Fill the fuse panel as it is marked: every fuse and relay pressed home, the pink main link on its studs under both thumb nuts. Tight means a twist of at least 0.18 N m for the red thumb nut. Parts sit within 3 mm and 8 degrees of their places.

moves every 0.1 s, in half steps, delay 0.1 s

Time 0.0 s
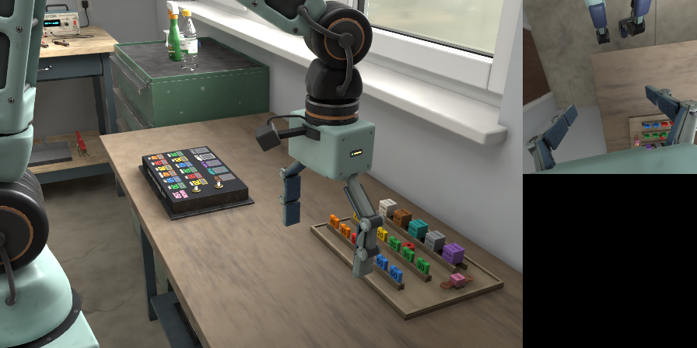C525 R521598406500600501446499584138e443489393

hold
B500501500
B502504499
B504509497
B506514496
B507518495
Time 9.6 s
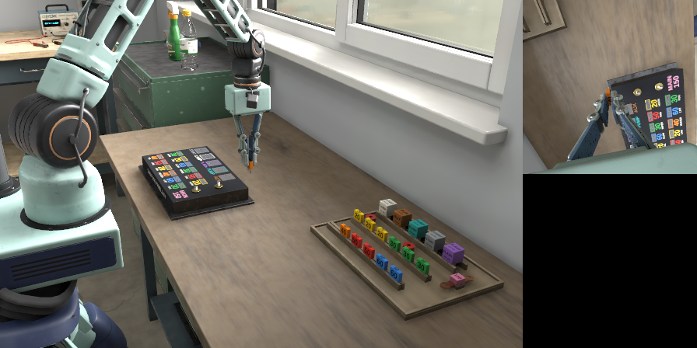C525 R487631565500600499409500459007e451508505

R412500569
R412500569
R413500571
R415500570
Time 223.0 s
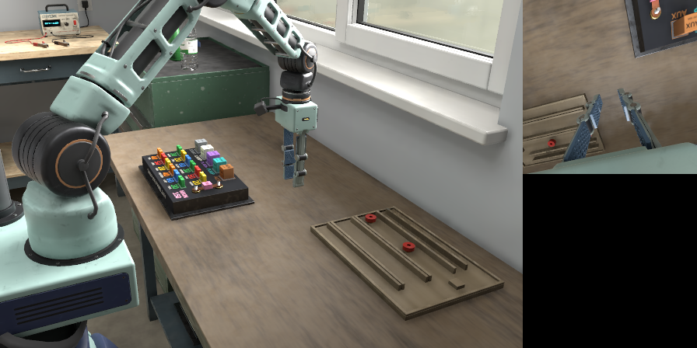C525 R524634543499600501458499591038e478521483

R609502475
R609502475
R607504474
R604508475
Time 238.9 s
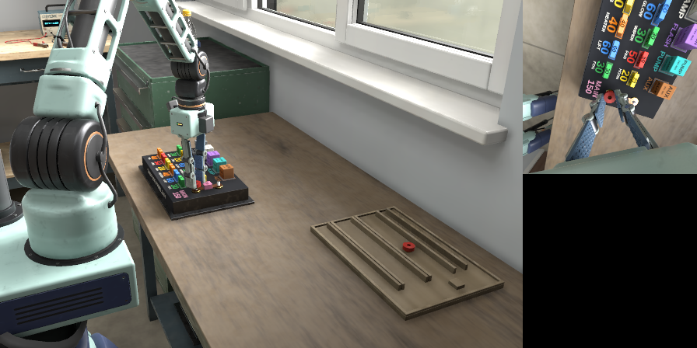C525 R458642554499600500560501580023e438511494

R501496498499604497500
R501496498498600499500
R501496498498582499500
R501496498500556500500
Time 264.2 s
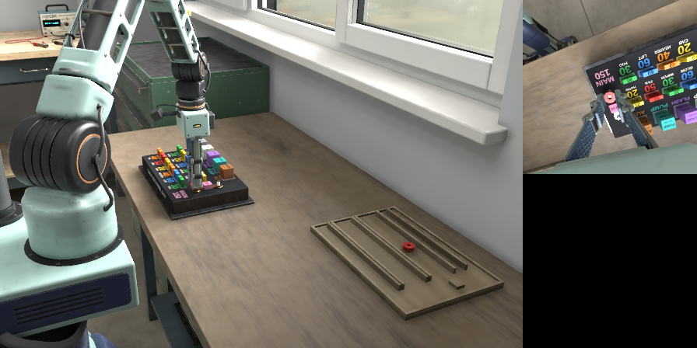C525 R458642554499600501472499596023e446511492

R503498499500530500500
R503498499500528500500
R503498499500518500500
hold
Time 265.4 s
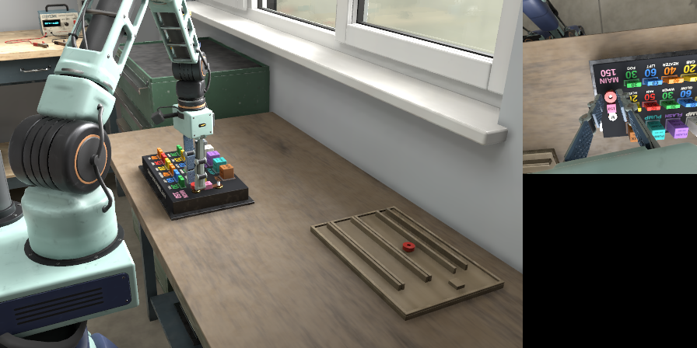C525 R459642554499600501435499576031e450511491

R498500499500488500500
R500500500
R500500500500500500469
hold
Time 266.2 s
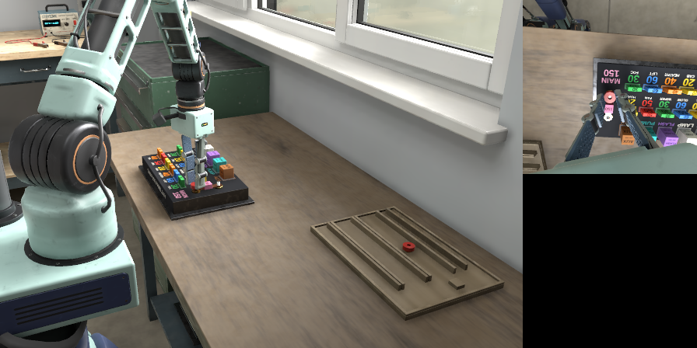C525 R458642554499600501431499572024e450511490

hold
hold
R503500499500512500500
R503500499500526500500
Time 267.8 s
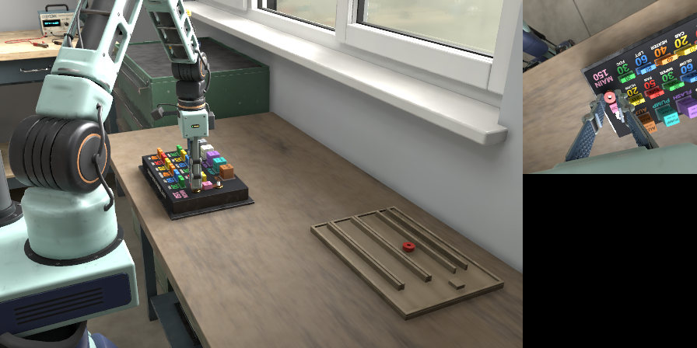C525 R458642554499600501472499596023e446511492

hold
hold
R498500499500512500500
R498500499500524500500
R498500499500520500500
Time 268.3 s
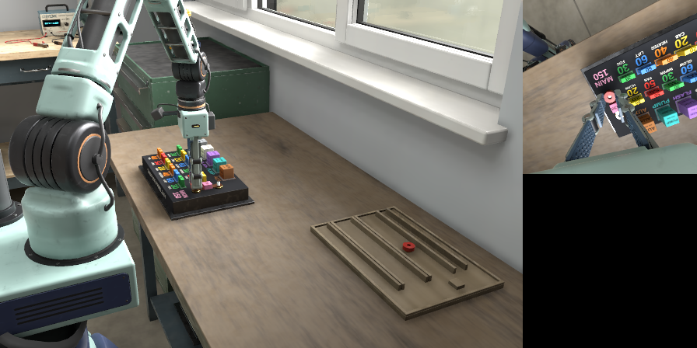C525 R458642554499600501479499598023e445511492

hold
hold
R498500499500502500515
hold
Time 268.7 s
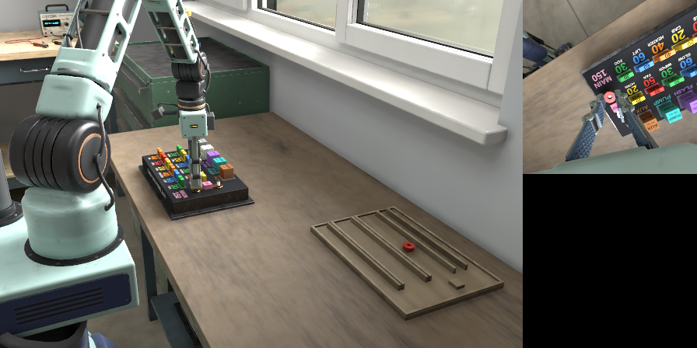C525 R458642554499600501481499598024e445511492

hold
R502498501500502500500
hold
R500496500
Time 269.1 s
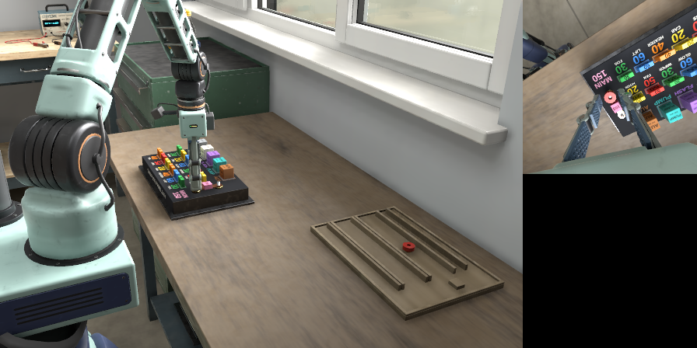C525 R458642554499600501482499598038e445511492

R500492500
R505478498
R513468495
R533472484
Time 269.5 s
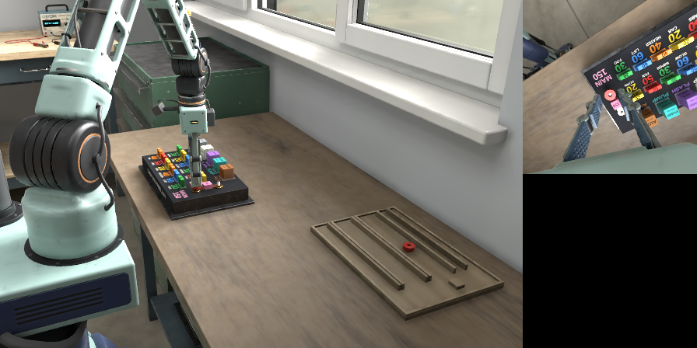C525 R459639554499600501482499598038e445510491

R557482474
R579490464499498502500
R592494459500496500500
R597498457500496500500
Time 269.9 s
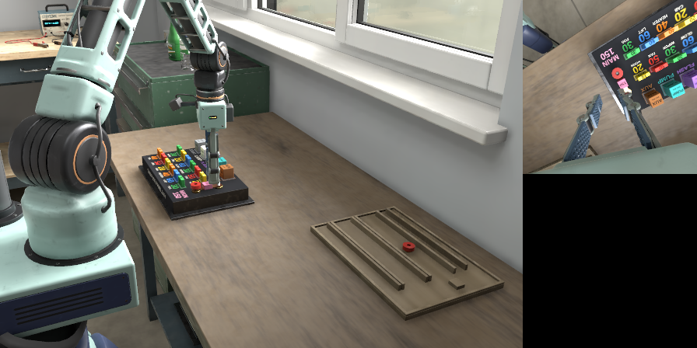C525 R475635547499600501481499598038e452507484

R594500458498494499500
R597500457498494499500
R597500457498496499500
R596500459500496500500
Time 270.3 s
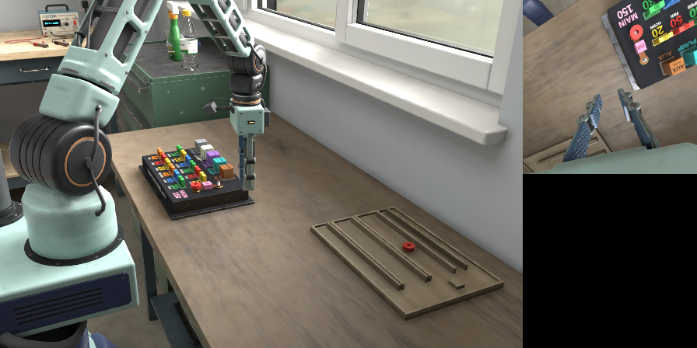C525 R496635537499600501477499597038e461508480

R593500460500494500500
R597500457
R597500457499496497500
R594500458499494497500
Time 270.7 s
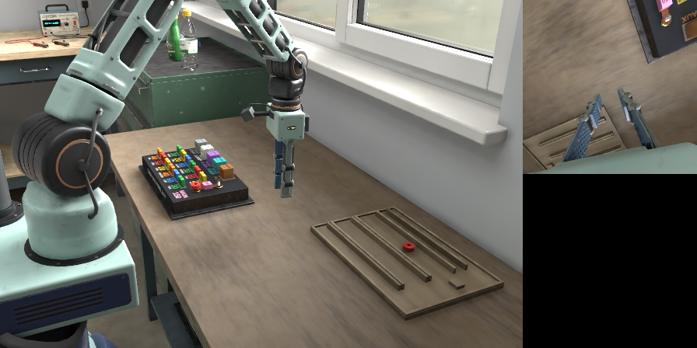C525 R517635528499600501474499597038e471511476

R594500458498494499500
R594500458500496500500
R596502459501496498500
R596500459501494498500
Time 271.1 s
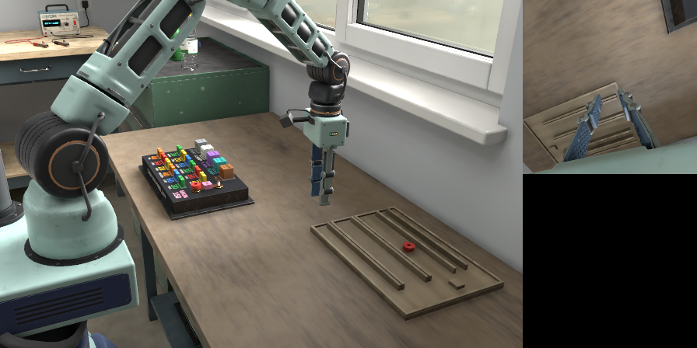C525 R538635519499600501470499595038e481516472

R596500459498494499500
R597500457498496499500
R596502459501496498500
R596504459501494498500
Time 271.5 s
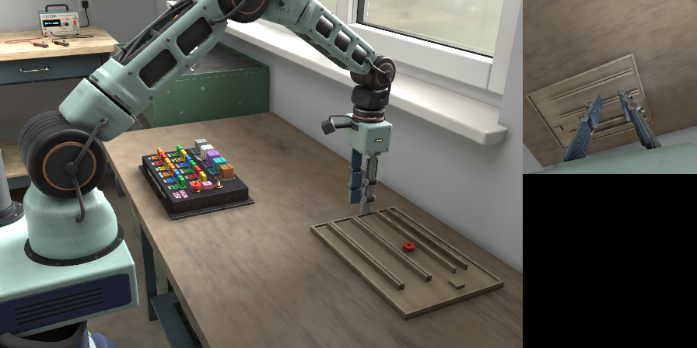C525 R556635511499600500467500594038e490523470

R592510459
R583528464499496497500
R566544472499494497500
R539552484499494497500
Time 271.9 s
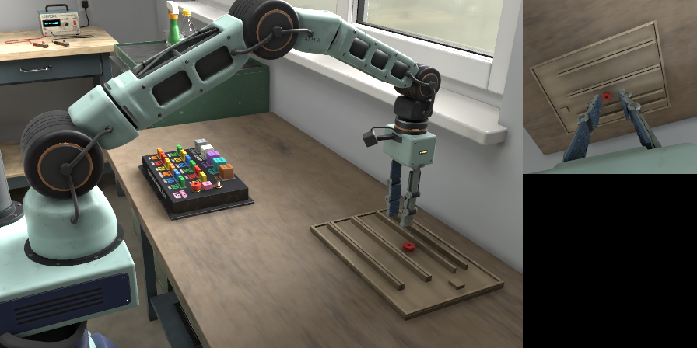C525 R577640502499600500463500593038e503540466

R518548493501496498500
R507534499501496498500
R502520501501494498500
R499510502
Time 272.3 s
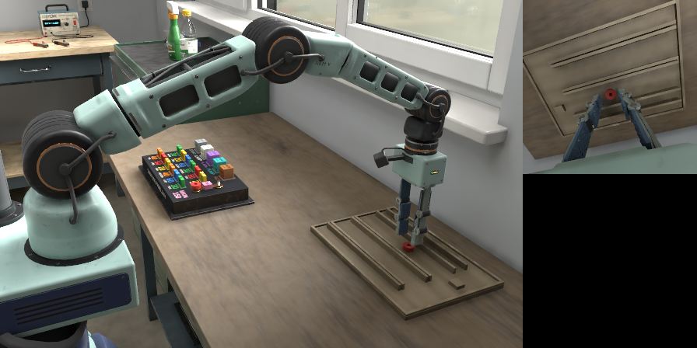C525 R579648501500600500459500591038e505546466

R500504500
hold
hold
hold
R502506501
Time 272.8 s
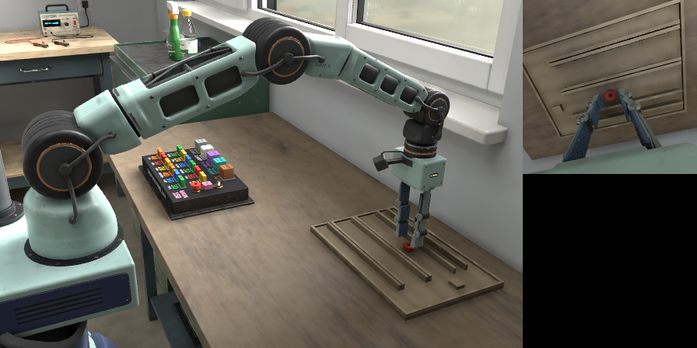C525 R579649501500600500459500591038e505546466

R504514502
R502518501
R500518500
R500512500
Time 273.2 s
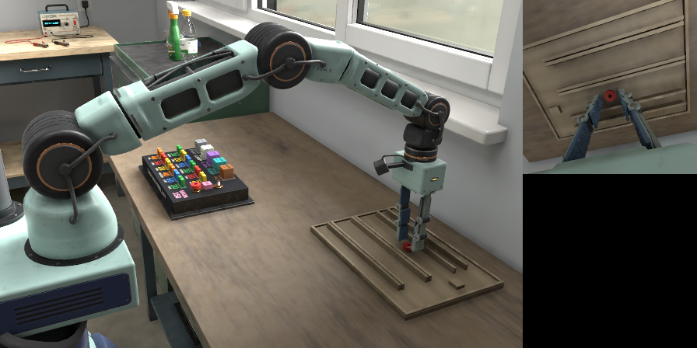C525 R580652501500600500459500591038e506548466

R502508501
hold
hold
R500498500500500500484
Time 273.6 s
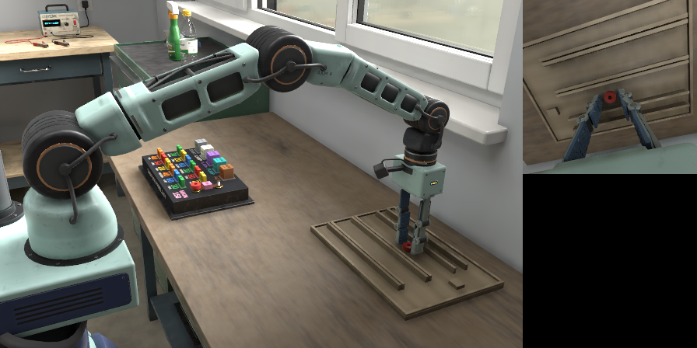C525 R580653501500600500459500591038e506549466

hold
hold
hold
hold
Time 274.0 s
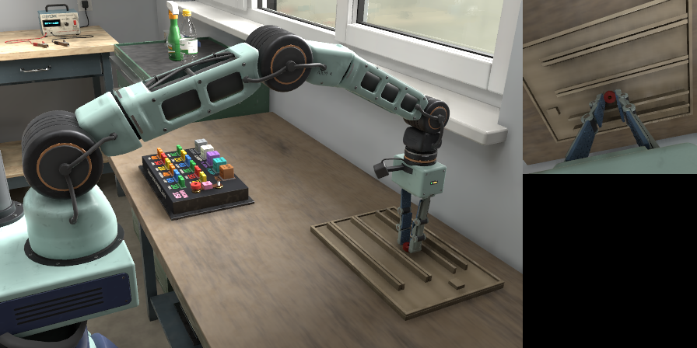C525 R580653501500600500459500591025e506549466

hold
R500492500500500500496
R500480500
R500460500
R495444502
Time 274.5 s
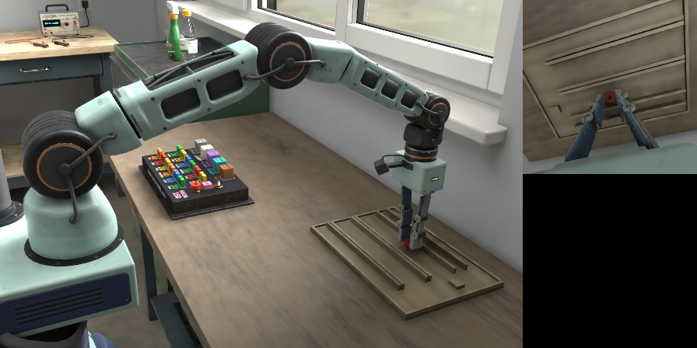C525 R580650501500600500459500591025e506548466

R478430510
R457424523
R435438535
R420464544
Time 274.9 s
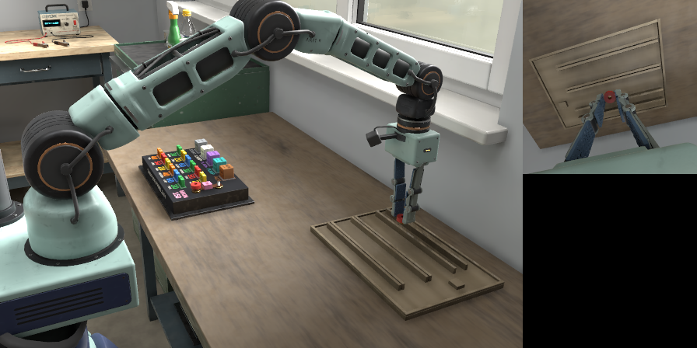C525 R571634505501600500459500591025e498532467

R411484549
R409494550
R407500549
R409502550
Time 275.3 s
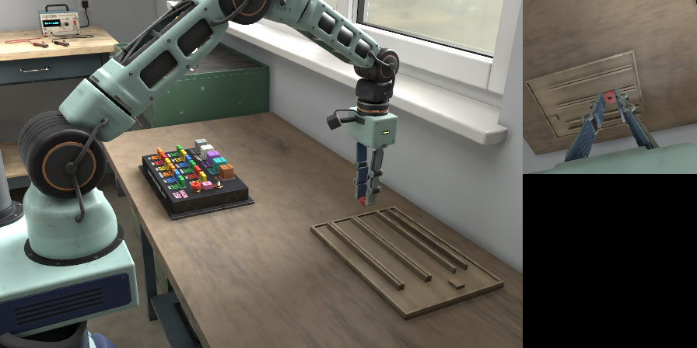C525 R554632515500600500459500591025e490523470

R409500550
R409500550
R409500550
R409500550
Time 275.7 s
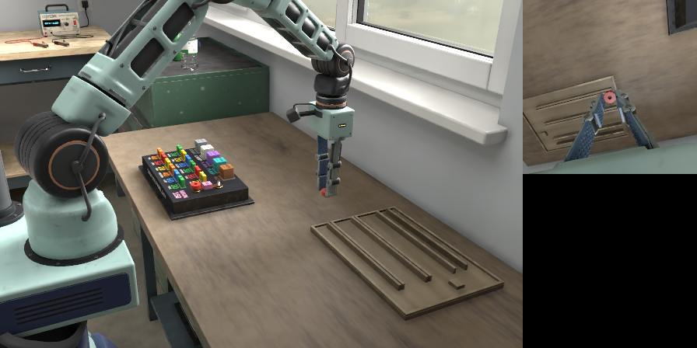C525 R534632526500600500459500591025e480516475

R408500552
R408498552501500503500
R409500550
R409500550
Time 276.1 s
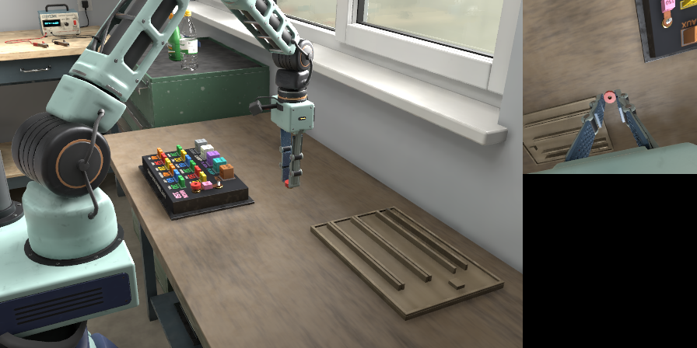C525 R512632538499600500459500591025e469512480

R408500552
R406500551
R409500550502500501500
R409500550
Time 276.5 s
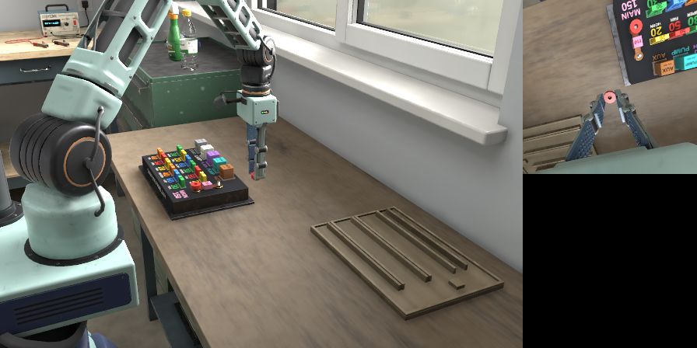C525 R491632550499600500459500591025e460511485

R414504548
R422508545
R439516535
R459524524
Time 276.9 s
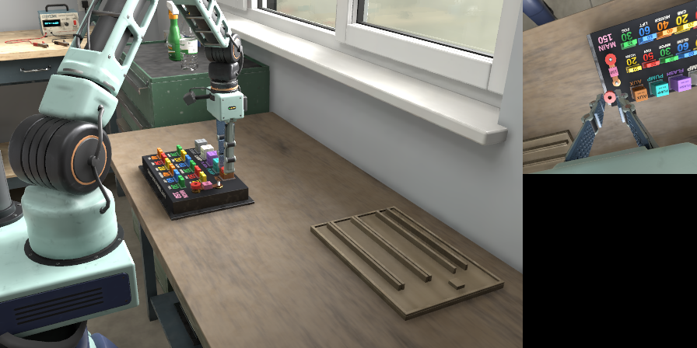C525 R474633559499600500459500591025e453512491

R480528511
R495522502
R501516498
hold
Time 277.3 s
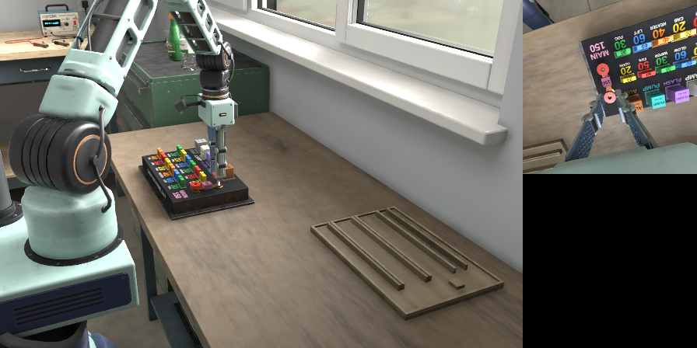C525 R472638560499600500459499591025e452515493

R500504500
R500500500
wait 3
R500502500
R499504502
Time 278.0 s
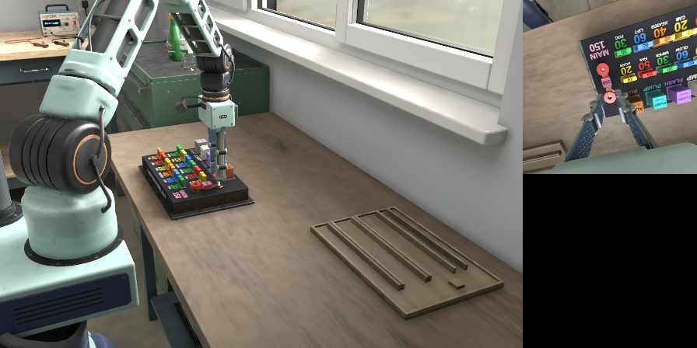C525 R472639560499600500459499591025e453515493

R499506502
R502508501
R500508500
R500510500
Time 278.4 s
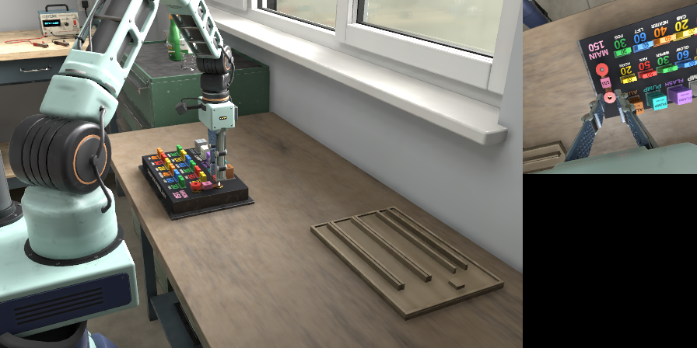C525 R472640560499600500459499591025e453516494

hold
R500504500
hold
hold
R500504500500522500500
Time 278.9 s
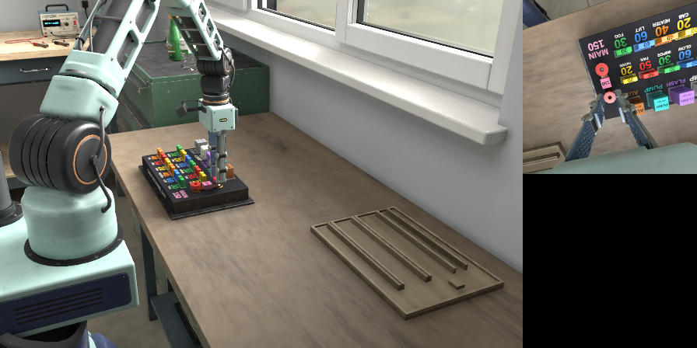C525 R472641561499600500459499591025e453516495

R500504500500548500500
R500504500500576500500
R500504500500596500500
R500504500500606500500
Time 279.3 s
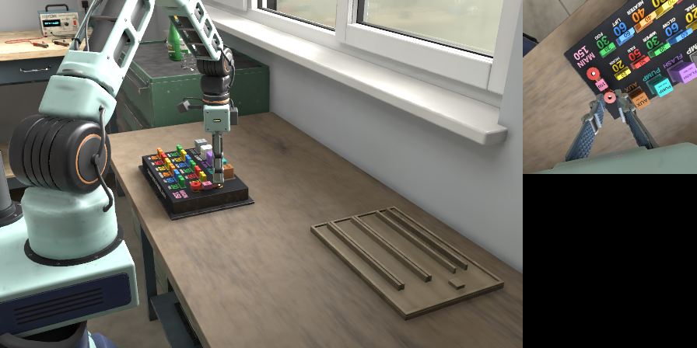C525 R472641561498600500509500600025e448516496

R500504500500610500500
R500504500498612499500
R500504500498610499500
R500504500498610499500
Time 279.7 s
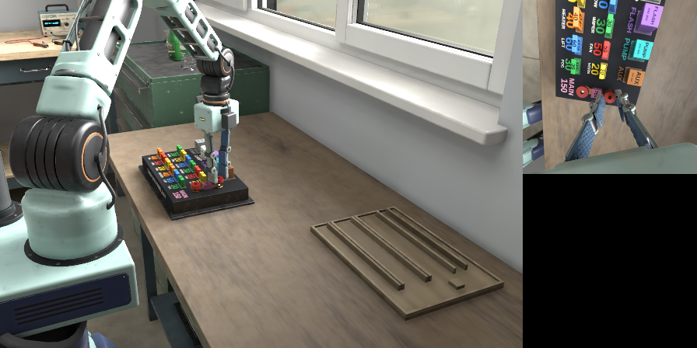C525 R472641561498600501579501562025e441517499

R500504500500606500500e472506510
R500502500500588500500
R500502500498564499500
R500502500498534499500
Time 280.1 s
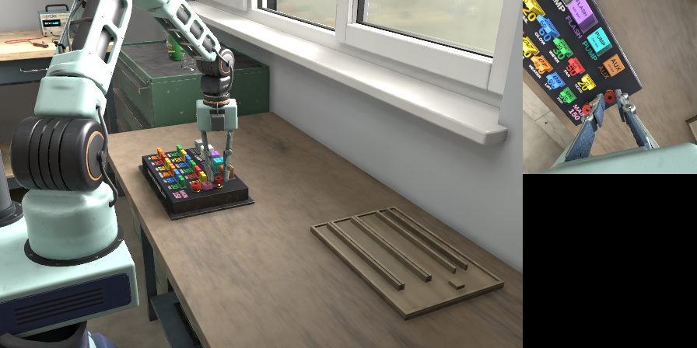C525 R472641561498600501600502502025e436518501

hold
hold
R500502500500498500510
R500502500500490500506
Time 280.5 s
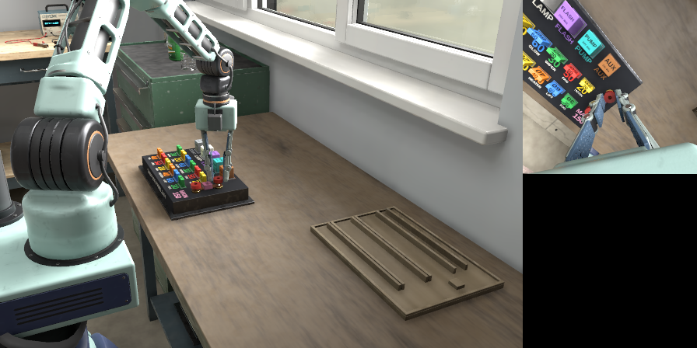C525 R472641561498600500600502498025e436518501

R500500500500468500500
R500498500500444500500
R500498500500420500500
R500500500500402500500
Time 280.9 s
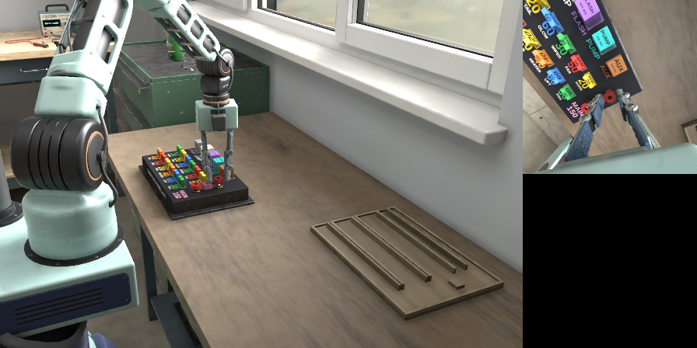C525 R472641560499600500593501536031e439517500

R500498500502394501500
R500498500502394501500
R500500500500394500500
R500502500500394500500
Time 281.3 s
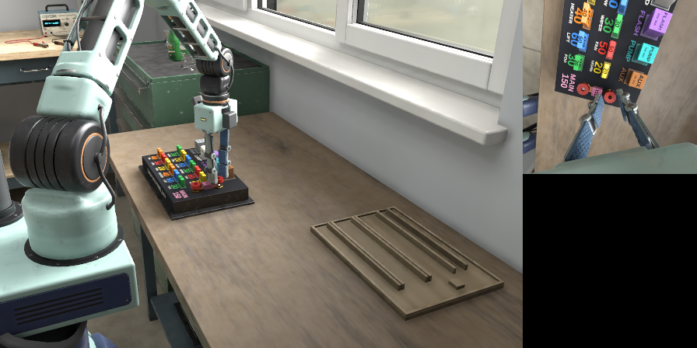C525 R472641560499600501548500588031e444516498

R500500500500394500500
R500500500500392500500
R500500500500392500500
R502500501500394500500
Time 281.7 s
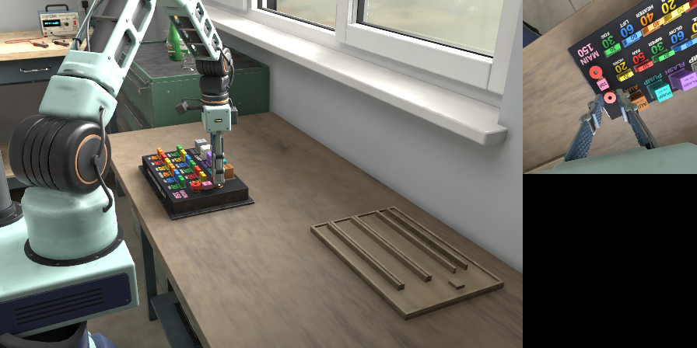C525 R472641561499600500470499596031e451516495

R500500500500394500500
R500500500499392502500
R500500500499392502500
R500500500500394500500
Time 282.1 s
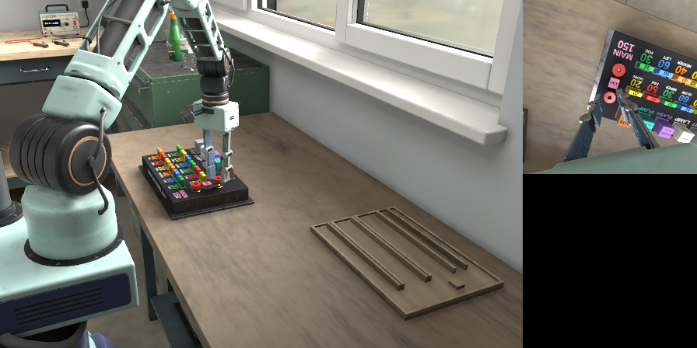C525 R472641561499600500411499545031e458516493

R498500499500394500500
R500500500500394500500
R502500501500394500500
R500502500500394500500
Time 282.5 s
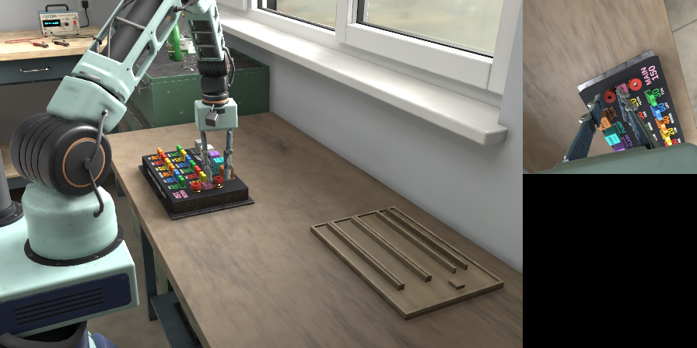C525 R472641561499600501409499458031e466518490

R500500500500394500500e540516487
R500500500500394500500
R500500500500392500500
R498500499500394500500
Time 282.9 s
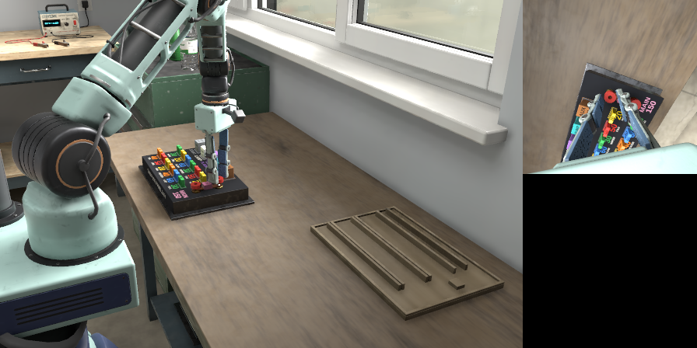C525 R472641561499600501458500409031e473521487

R500502500500394500500
R500502500500394500500
R499500502499394502500
R500500500500394500500
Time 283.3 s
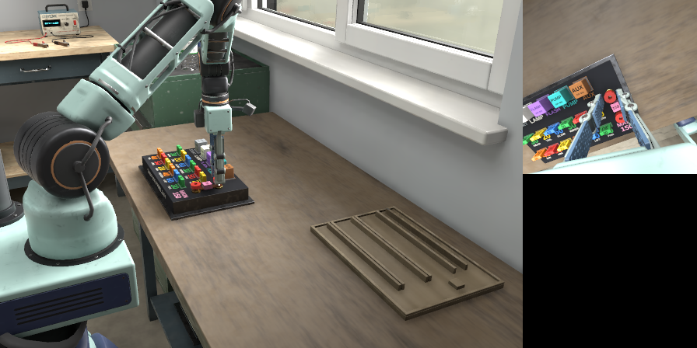C525 R472641561499600501544501410031e481526485

R500500500500404500500
R498500499500420500500
R499500502500442500500
R500500500500462500491
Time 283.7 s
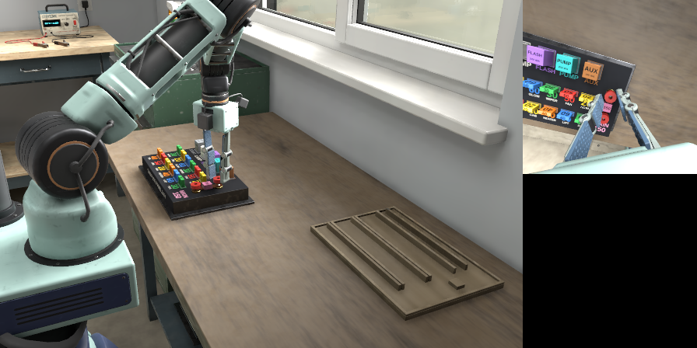C525 R472640561499600501587501451031e485530483

hold
R498500499500504500500
R498500499500530500496
R498500499500554500500
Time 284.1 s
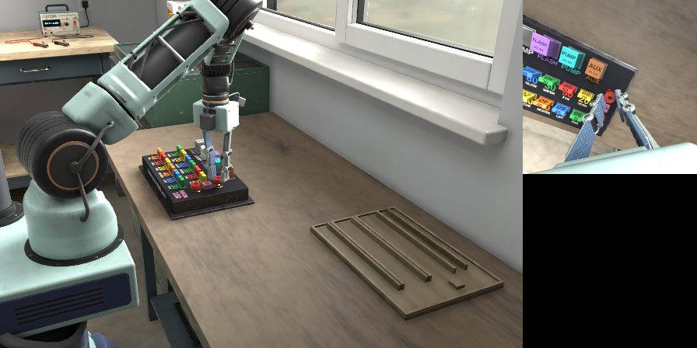C525 R472640560499600501587501450024e485529483

R498500499500580500500
R498500499500596500500
R498500499500602500500e477484508
R498500499500604500500
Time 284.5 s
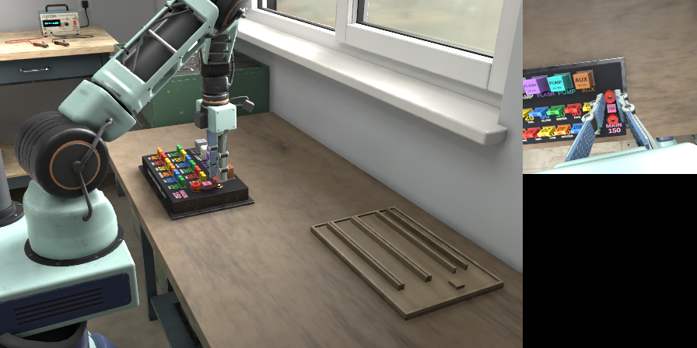C525 R472641560499600501546501411023e481526484

R498500499500604500500
R498500499500604500500
R498500499500604500500
R498500499500604500500
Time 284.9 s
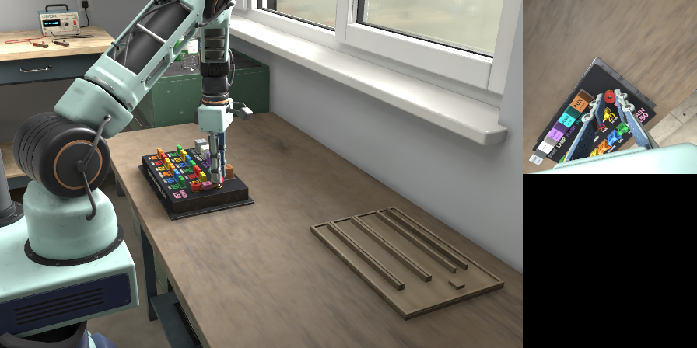C525 R472641560499600501461500408023e474522487

R500500500500604500500
R500500500500604500500
R500500500500604500500
R500500500500604500500
